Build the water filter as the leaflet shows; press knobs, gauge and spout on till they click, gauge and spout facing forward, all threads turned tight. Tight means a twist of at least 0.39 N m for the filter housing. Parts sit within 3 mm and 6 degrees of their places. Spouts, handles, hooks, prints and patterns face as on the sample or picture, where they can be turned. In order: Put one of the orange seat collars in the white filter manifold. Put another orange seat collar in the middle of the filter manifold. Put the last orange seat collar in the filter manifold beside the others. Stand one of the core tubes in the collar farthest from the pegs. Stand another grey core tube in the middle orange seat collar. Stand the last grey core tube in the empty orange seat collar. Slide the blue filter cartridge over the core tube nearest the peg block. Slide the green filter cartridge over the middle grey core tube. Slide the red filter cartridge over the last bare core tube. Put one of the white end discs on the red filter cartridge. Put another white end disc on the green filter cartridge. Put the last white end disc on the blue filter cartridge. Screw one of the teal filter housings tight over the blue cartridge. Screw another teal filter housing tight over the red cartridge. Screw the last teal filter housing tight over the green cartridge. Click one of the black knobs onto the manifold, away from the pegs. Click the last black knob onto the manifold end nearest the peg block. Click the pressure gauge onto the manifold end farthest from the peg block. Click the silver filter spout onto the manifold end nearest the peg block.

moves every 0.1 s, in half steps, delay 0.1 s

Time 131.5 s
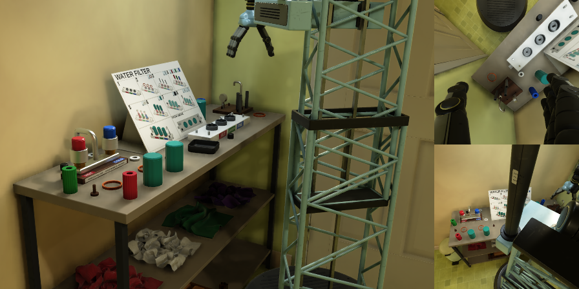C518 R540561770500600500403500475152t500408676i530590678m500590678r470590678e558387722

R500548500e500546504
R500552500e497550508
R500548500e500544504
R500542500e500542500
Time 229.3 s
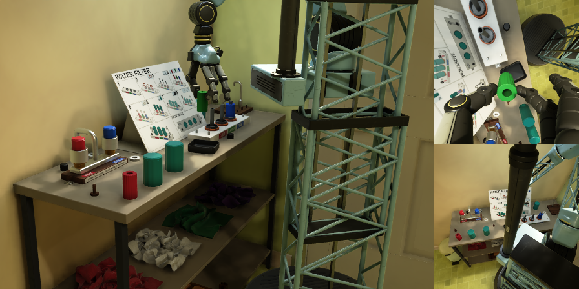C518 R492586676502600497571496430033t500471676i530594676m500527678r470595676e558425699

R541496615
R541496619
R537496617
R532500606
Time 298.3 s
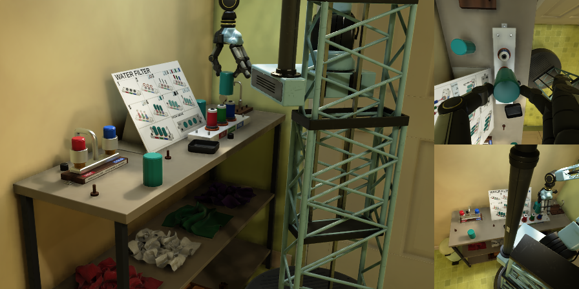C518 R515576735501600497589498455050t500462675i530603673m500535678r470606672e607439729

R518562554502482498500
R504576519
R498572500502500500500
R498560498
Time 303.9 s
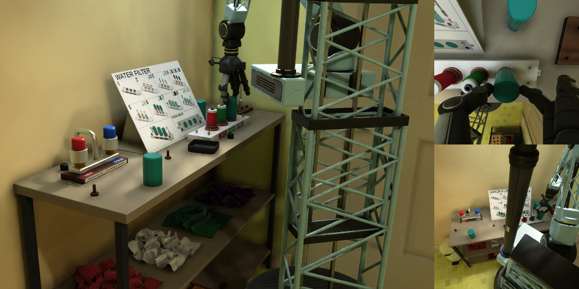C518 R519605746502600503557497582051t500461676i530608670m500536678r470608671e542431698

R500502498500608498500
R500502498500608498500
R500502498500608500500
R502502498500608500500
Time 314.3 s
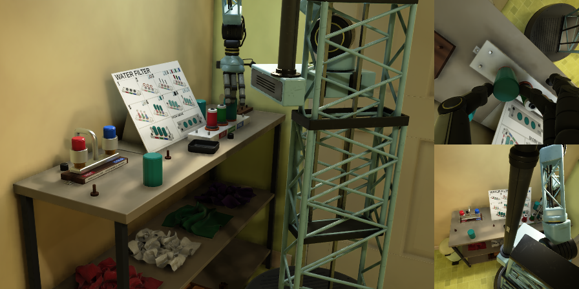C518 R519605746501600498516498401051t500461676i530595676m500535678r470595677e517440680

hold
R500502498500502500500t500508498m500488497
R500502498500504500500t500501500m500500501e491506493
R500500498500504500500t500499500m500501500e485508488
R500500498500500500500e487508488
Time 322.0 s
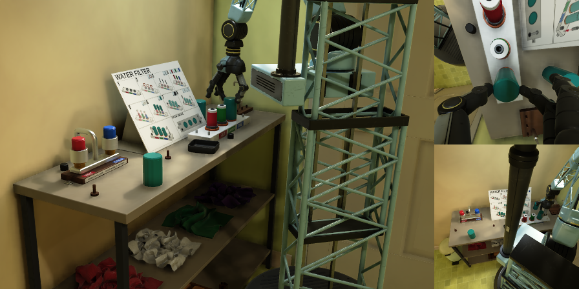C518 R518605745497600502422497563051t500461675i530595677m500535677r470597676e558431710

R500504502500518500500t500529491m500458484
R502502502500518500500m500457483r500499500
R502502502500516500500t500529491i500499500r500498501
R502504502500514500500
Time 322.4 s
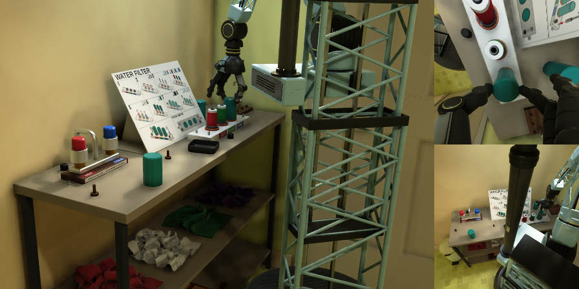C518 R518605745498600502430497572050t500461675i530596676m500535677r470597675e556431709

R500500500500498500500
hold
hold
hold
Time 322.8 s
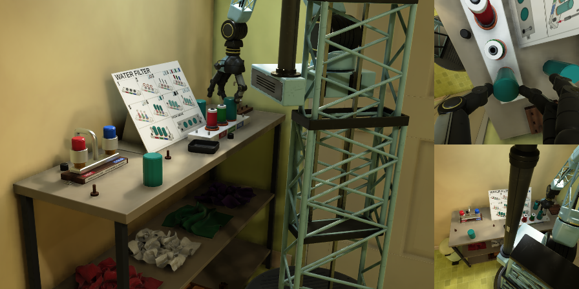C518 R518605745498600502431497572050t500461675i530594676m500535677r470595676e556431709

hold
R500500500500502500500t500521494m500469490
R500500500500504500500t500506499m500491498
R500500500500504500500t500499500m500500501
Rm500501500
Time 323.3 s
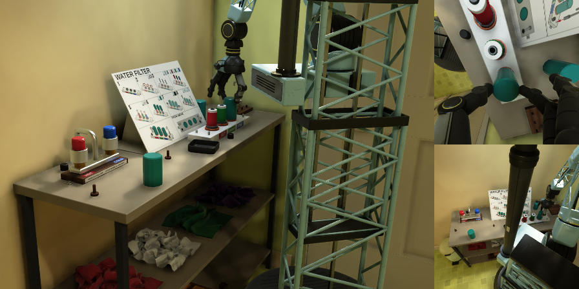C518 R518605745498600502432497573051t500461675i530594676m500535677r470595676e556431709

R500500500500502500500
Rt500499500
Rt500497500i500502499m500502500r500502499
Rm500503500
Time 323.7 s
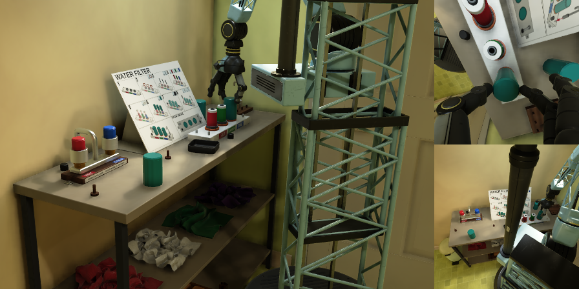C518 R518605745498600502433497574057t500458675i530595676m500538678r470595676e556430708

R500498500m500502500
R500488500t500496500i500510495m500505500r500510495
R498476496500498500500t500493500i500516491m500508500r500519489
R491458471500490500500t500490500i500521487m500511500r500520488
R482448442500480500500i500518488m500509500r500516489
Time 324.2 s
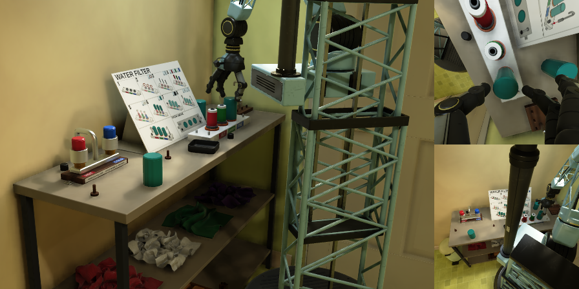C518 R518601745498600502432497573068t500453675i530607669m500544678r470609669e557429707

R472460414500468500500i500513491r500511492
R464484395500460500500i500507494r500507494
R462502391498454498500i500503497
R462504391498450500500r500502498
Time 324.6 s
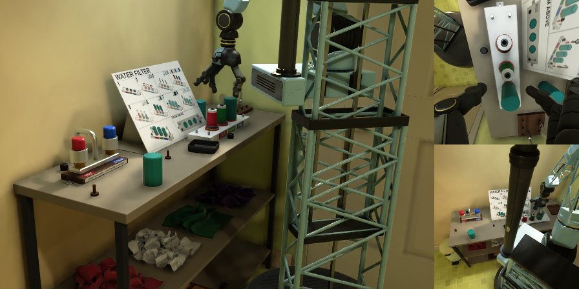C518 R511594725497600502416496554081t500447675i530623659m500551678r470622659e558422695

R464504393498448500500r500504496
R464504395500446500500i500503497
R464504395498444500500i500503497
R463504399498442500500i500506495
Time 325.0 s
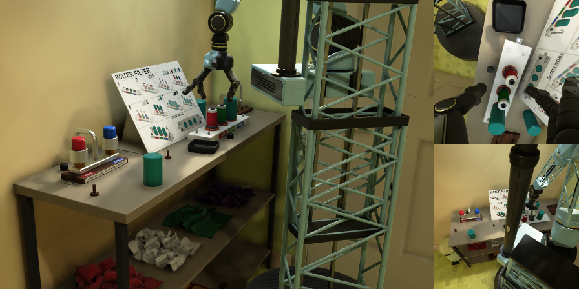C518 R503595703497600501402497517081t500447675i530618662m500551678r470622660e553421688

R467504402498442500500r500503497
R467504402498440502500i500507493
R465504401498440502500i500503497
R467504404500440500500i500502498
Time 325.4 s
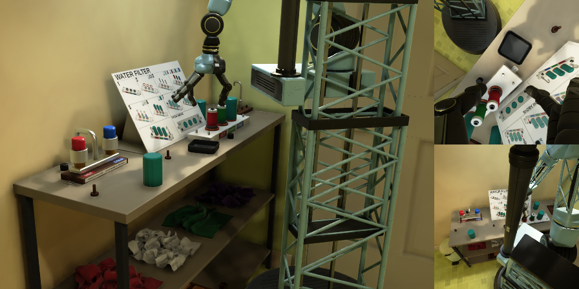C518 R495596681497600499404497473081t500447675i530623659m500551678r470621660e547421683

R467504404500440500500r500503497
R467504404498438500500i500504496
R466502406498438500500
R466502406498440500500r500503497
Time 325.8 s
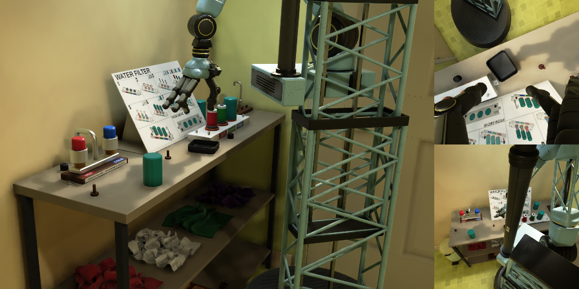C518 R487597661498600498426497433081t500447675i530622659m500551678r470620661e540424678

R467504402498440500500i500503497
R467504404498440502500i500503497r500503497
R467504404500440502500r500503497
R465502401500442502500r500503497
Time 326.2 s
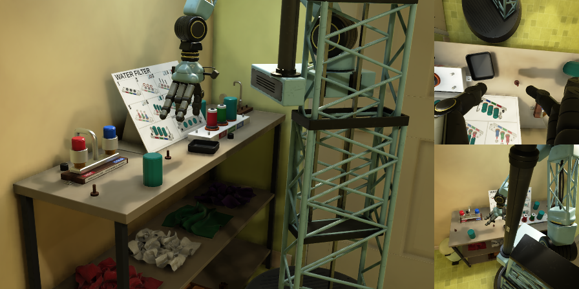C518 R480598640499600497463497407081t500447675i530621660m500551678r470618663e531428675

R465504399498442500500i500503497r500503497
R465504399498444500500
R465504397500444500500
R464502393500446500500i500503497
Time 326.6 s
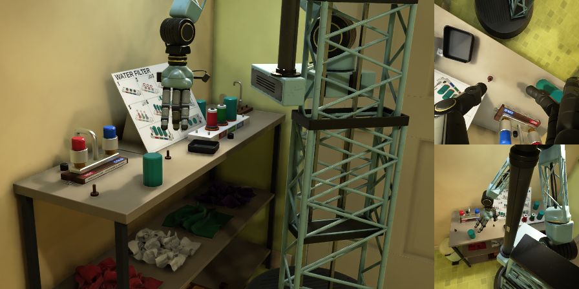C518 R472598619501600497506497400081t500447675i530620661m500551678r470616664e520434671

R464504393498450502500
R463504397498454502500i500503497
R467508402500460502500i500503497
R470512410500468500500i500503497
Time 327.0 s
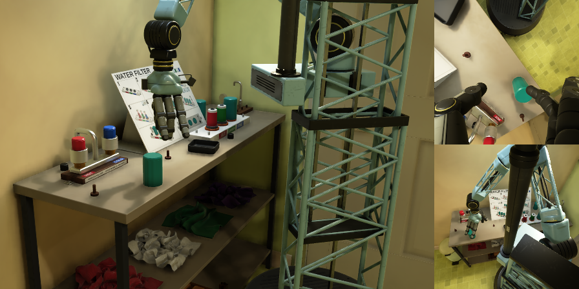C518 R464599596502600497541496409081t500447675i530618663m500551678r470616665e508444665

R474516427498476500500i500503497
R480520445498482502500
R490522465498490502500
R496522481500496502500i500506495
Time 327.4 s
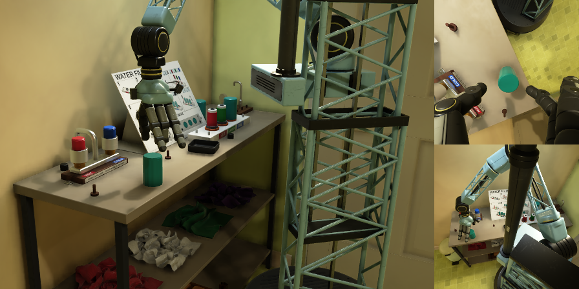C518 R459603582503600497556496417081t500447675i530616665m500551678r470616665e498453658

R497514494i500506495
R498508498
Ri500505496r500506495
Ri500505496
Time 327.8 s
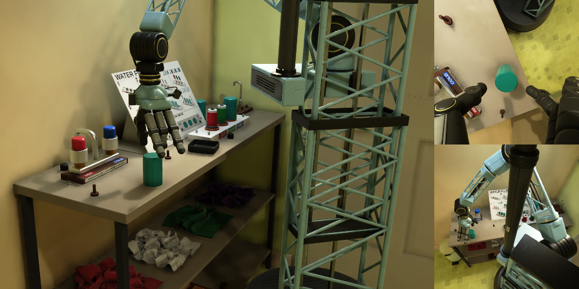C518 R458606580502600497557497418081t500447675i530618663m500551678r470616665e496456655

R502498500i500505496
Ri500504496r500505496
Rr500505496
Ri500503497r500505496
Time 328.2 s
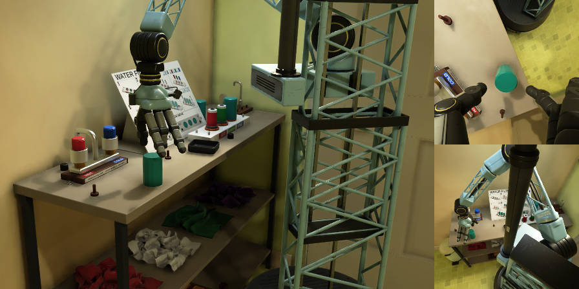C518 R458606580502600497557496418081t500447675i530622659m500551678r470620661e496456655

R502502500t500504500i500503497m500496500r500504496
R502508500t500505500m500495500e493510507
R504514500t500505500m500495500r500502498e491514505
R504520502t500505500m500495500e492512499
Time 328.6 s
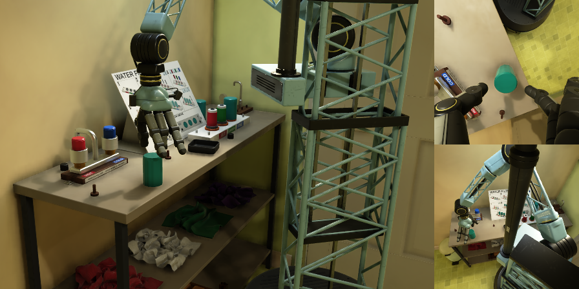C518 R458607580502600497557496418075t500450675i530621660m500548678r470621660e495456655

R504522500500498500500t500505500m500495500e491512493
R502522500t500505500m500495500e491512493
R500520500t500505500m500495500e491512493
R500518500t500505500m500495500e493510495
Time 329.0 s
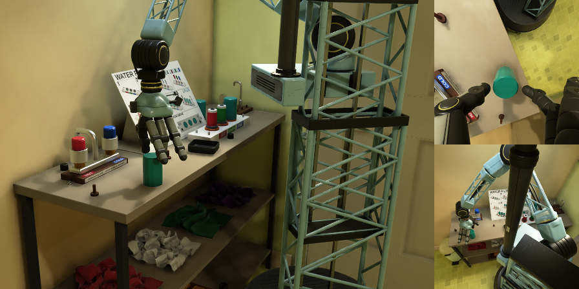C518 R459612580502600497558496418064t500455676i530621661m500542678r470621660e493459655

R500510500t500505500m500495500e496506496
R502504500t500505500m500495500e498502498
Rt500505500m500495500
Rm500493499
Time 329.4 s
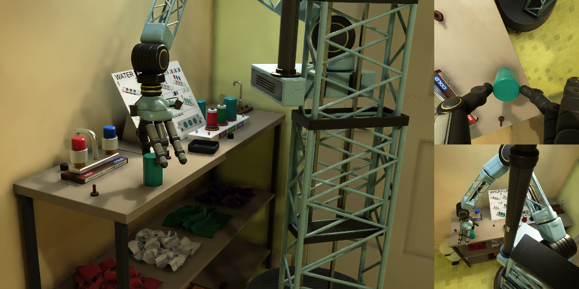C518 R459614580502600497558496418056t500459676i530621661m500538678r470622660e492461654

Rt500515497i500501499m500476494r500499500
Rt500525493i500497503m500461486r500496503
Rt500529491i500494505m500458483r500493505
Rt500531490i500493506m500457482r500494504
Ri500493505r500497502
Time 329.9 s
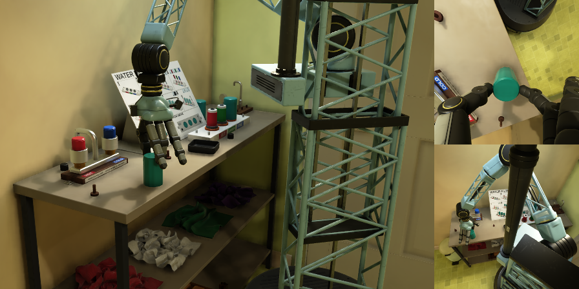C518 R459614580502600497558496418051t500461676i530617663m500535678r470613666e492460654

Ri500494504r500499500
Ri500494504
R500494500i500494504
R500482500
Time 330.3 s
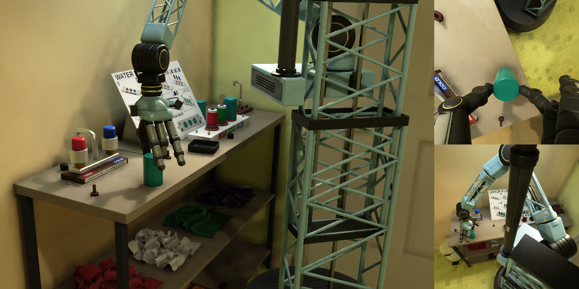C518 R459614580502600497558496418050t500462675i530609669m500535678r470604673e492460654

R506464519500498500500
R516446554500492500500
R526442588500486500500
R534452609500480500500
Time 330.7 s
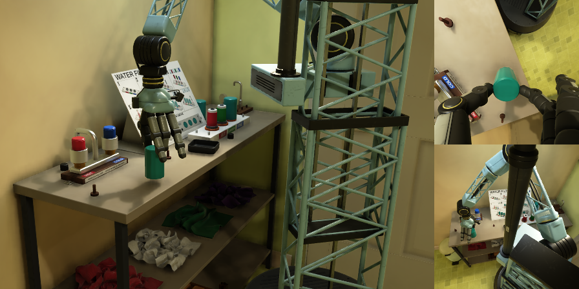C518 R460609582502600497559497419050t500462675i530605672m500535678r470603674e497455659

R537466615500478498500
R537472617500476498500
R535474615500476498500e564464576
R534476609500474498500e567466568
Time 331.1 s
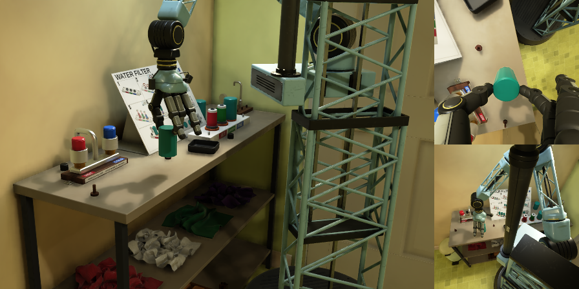C518 R468599608502600497572496430050t500462675i530605672m500535678r470603674e510445677

R534478605500474498500e567474570
R533478602502474500500e566480572
R531476602502474500500e567482568
R531478598500476498500
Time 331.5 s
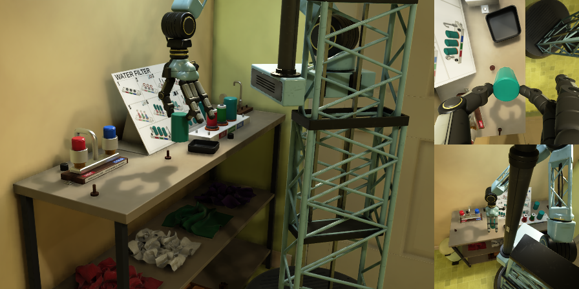C518 R475593631502600497584497446050t500462675i530605672m500535678r470603674e525439692

R529480596500476498500
R527478596500476500500
R530478594502476500500
R532478594502476500500
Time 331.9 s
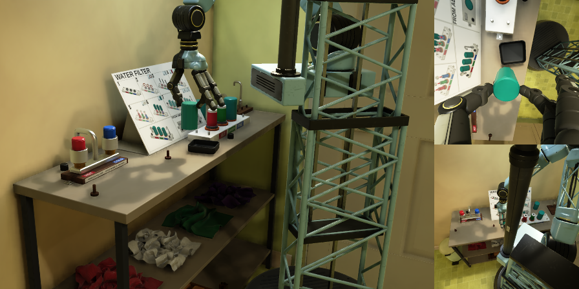C518 R481589649503600497592497460050t500462675i530605672m500535678r470603674e541436706

R530480594500476498500
R529478596500478498500
R529478598502478500500
R531478596502480500500
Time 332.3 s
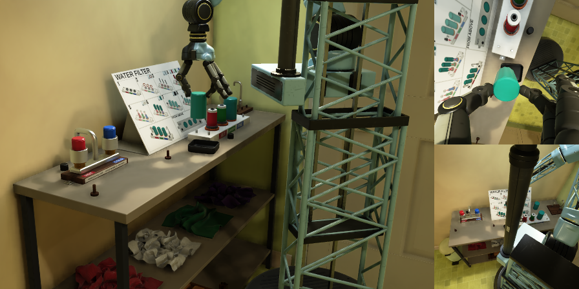C518 R489584672503600498598497479050t500462675i530605672m500535678r470603674e559435716

R533478598502482500500
R534484609500482500500
R535492615500482498500
R528524590500488498500e545532543
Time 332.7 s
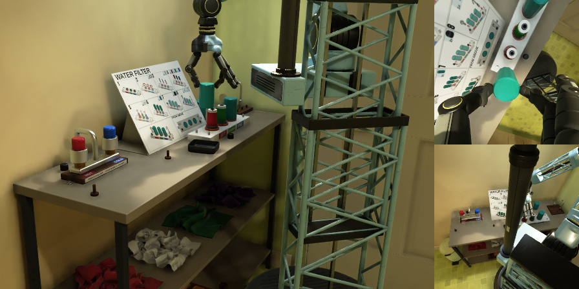C518 R495580691502600499600498492050t500462675i530605672m500535678r470603674e577435723

R516560552502494500500e499538540
R506574521
R500566504
R500554498
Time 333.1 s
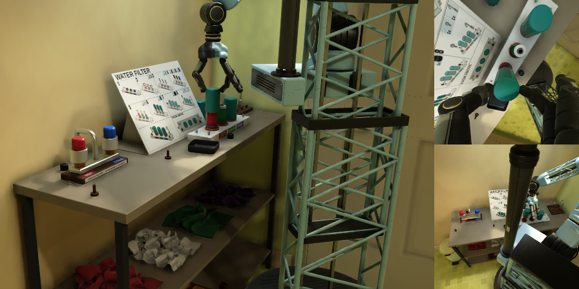C518 R500589707503600499600497501050t500462675i530605672m500535678r470602674e581443732

R500544498
R500530500
R500520500
R500512498
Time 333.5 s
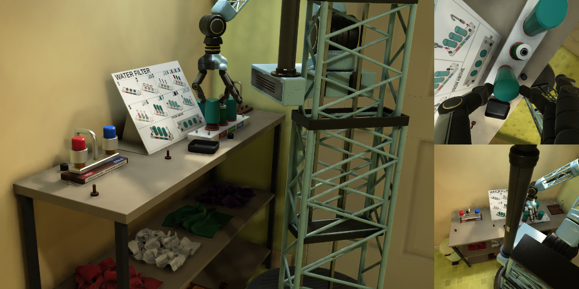C518 R500599707503600499600497500050t500462675i530605672m500535678r470602674e575447736

hold
hold
hold
R500502500
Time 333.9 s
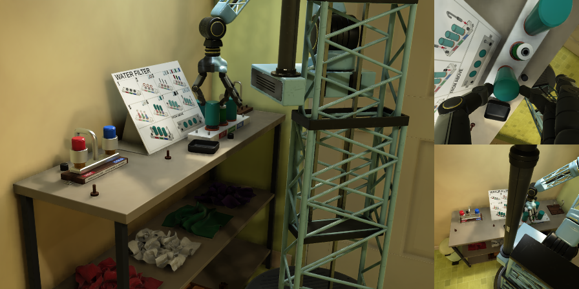C518 R500601707503600499600497500050t500462675i530605672m500535678r470602674e574448736

R500506500
R500508500500500498500
R500508500
R500510500
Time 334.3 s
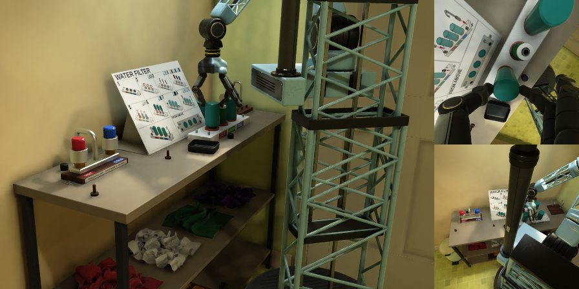C518 R500602707503600499600497500050t500462675i530605672m500535678r470602674e573449736

R500510500
R500508500
hold
hold
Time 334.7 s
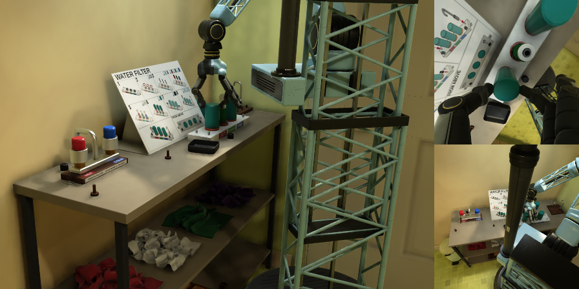C518 R500603707503600500600497500050t500462675i530605672m500535678r470602674e571450737

R500500500
hold
hold
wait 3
R502500498500520500500t500527492i500499500m500459485r500505497
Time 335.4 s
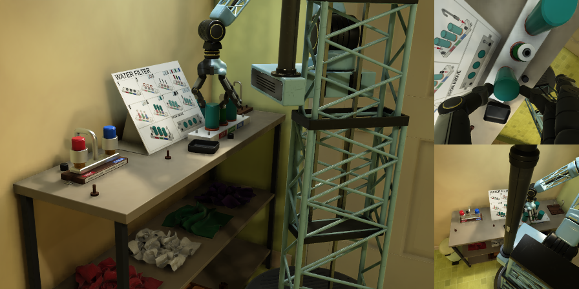C518 R500603707503600499600497500050t500462675i530605672m500535678r470602674e572450737

R500500498500544500500t500524493m500463487
R500500498500568500500t500522494i500498501m500467489
R500500498500584500500t500520495i500496502m500470491
R500500498500594500500t500519495m500471491
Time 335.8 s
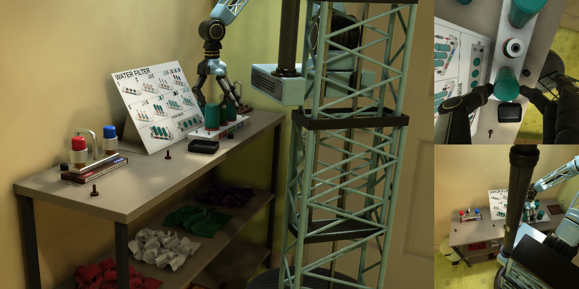C518 R500603707503600498596496471050t500462675i530603673m500535678r470606671e570447734

R500500498500596500500t500518496m500473492
R500500498500596500500i500497501m500474492
R500500500500596500500t500517496m500475493
R500500500500598500500i500497501
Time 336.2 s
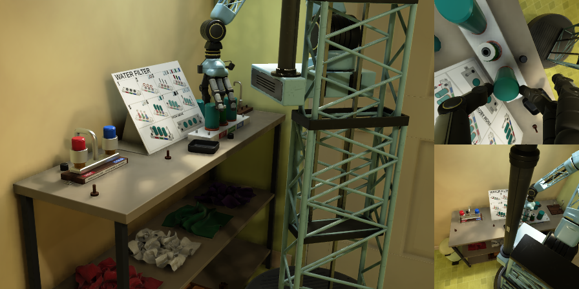C518 R500603707502600496546496411051t500461676i530598675m500535678r470607671e565441726

R500500500500598500500i500497501
R500500500500600500500
R500500500498602500500
R500500500498604500500
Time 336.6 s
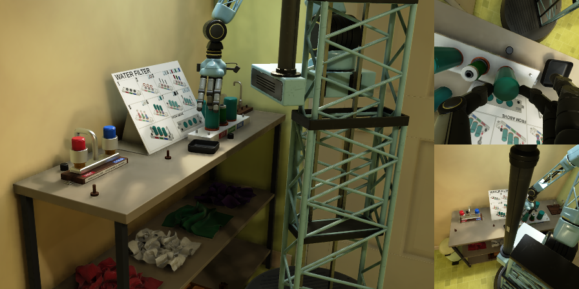C518 R500603707499600496474496404051t500461676i530595676m500535678r470607671e560435717

R500500500500606500500
R500500500500606500500
R500500500500606500500
R500500500500604500500
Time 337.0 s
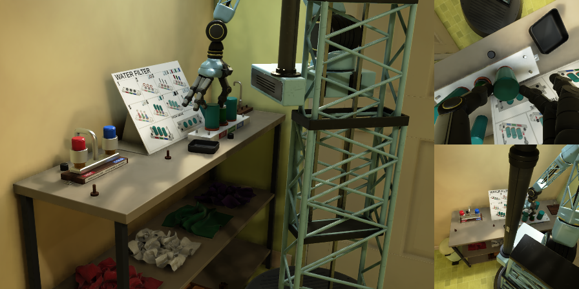C518 R500603708497600497413496451051t500461676i530595676m500535678r470607671e553430706

R500500500500604500500
R500500500500606500500
R500500500500606500500
R500500500500604500500
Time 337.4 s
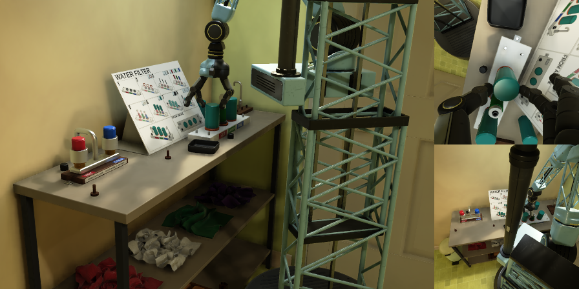C518 R500603708496600500404496527051t500461676i530595676m500535678r470607671e546427695

R500500500500604500500
R500500500500606500500
R500500498500606500500
R500500498500604498500
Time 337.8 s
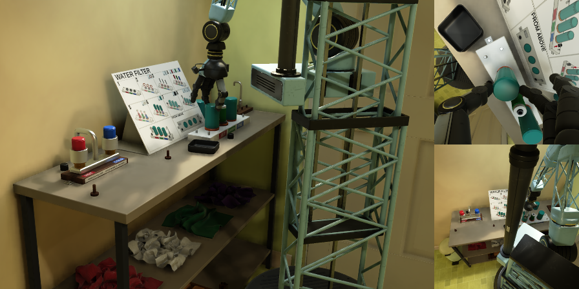C518 R500604708498600502452497588051t500461676i530595676m500535678r470607671e539426685

R500502498500604498500
R500502498502604500500
R502500498502604500500
R502502498500604500500
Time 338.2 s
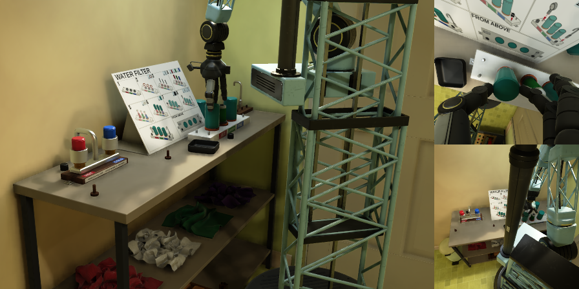C518 R500604708500600504528496596051t500461676i530595676m500535678r470607671e532427675

R500502498500606500500
R500500498500606498500
R500502498500604498500
R500502498500604500500
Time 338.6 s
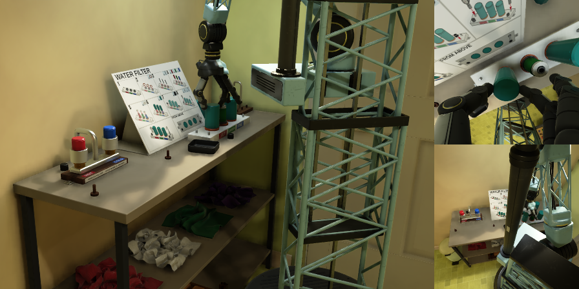C518 R500604708503600503583496556051t500461676i530595676m500536678r470607671e525429665

R500500498500604500500
R500502498500604500500
R500502498500604500500
R500502498500606500500
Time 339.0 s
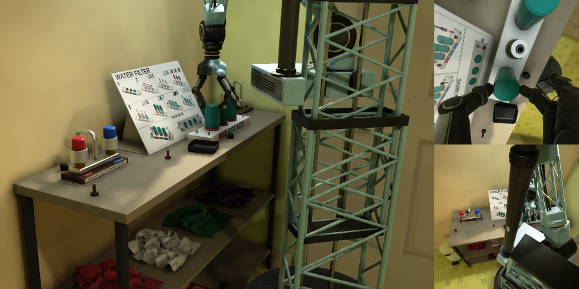C518 R500604708504600500596497472051t500461676i530595676m500536678r470607671e519432657

R500502500500606500500
R500502500500590500500
R500502500500570500500
R500502498500542500500
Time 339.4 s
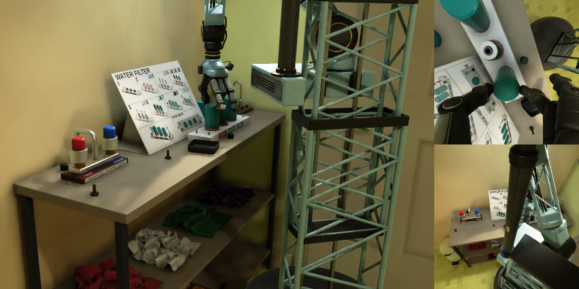C518 R500604708502600498554497416051t500461676i530595676m500536678r470607671e513436650

R500502498500516500500
hold
hold
R500500500500500500500
hold
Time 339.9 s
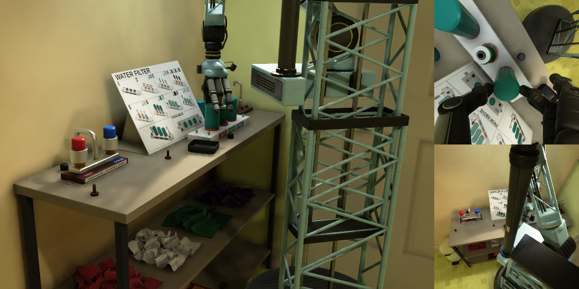C518 R500604708502600498542497409051t500461676i530595676m500535678r470607671e512437648

hold
hold
R500500500500500500500
hold
hold
